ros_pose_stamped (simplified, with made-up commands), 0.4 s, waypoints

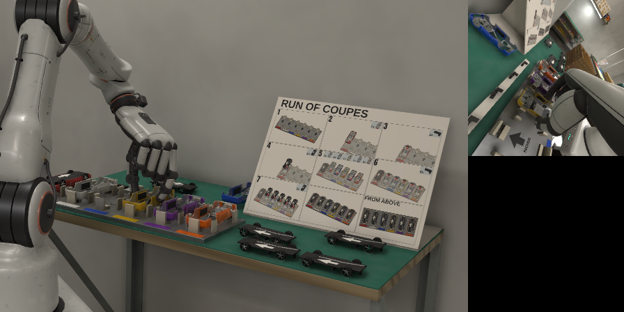R 442 287 45, -15 -9 -98, 46 -89 1, 31, tips 22 31 176, 22 103 178, 9 64 89, -15 61 80, -31 59 72. Base. Camera -260 -1224 497, 51 83 -21, 86 -51 5
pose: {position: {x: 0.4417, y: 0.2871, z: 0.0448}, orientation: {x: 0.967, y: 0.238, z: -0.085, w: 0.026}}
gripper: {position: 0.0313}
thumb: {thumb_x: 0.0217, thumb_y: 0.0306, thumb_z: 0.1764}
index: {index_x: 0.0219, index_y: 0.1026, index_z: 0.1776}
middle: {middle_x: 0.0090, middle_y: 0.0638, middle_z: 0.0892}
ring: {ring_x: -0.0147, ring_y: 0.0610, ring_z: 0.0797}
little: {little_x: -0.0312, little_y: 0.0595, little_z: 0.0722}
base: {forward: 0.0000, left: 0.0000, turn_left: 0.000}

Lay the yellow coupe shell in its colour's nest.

pose: {position: {x: 0.4420, y: 0.2871, z: 0.0408}, orientation: {x: 0.967, y: 0.240, z: -0.081, w: 0.025}}
gripper: {position: 0.0160}
thumb: {thumb_x: 0.0225, thumb_y: 0.0494, thumb_z: 0.1723}
index: {index_x: 0.0234, index_y: 0.0851, index_z: 0.1742}
middle: {middle_x: 0.0090, middle_y: 0.0635, middle_z: 0.0891}
ring: {ring_x: -0.0147, ring_y: 0.0607, ring_z: 0.0798}
little: {little_x: -0.0303, little_y: 0.0590, little_z: 0.0727}
base: {forward: 0.0001, left: 0.0000, turn_left: 0.000}
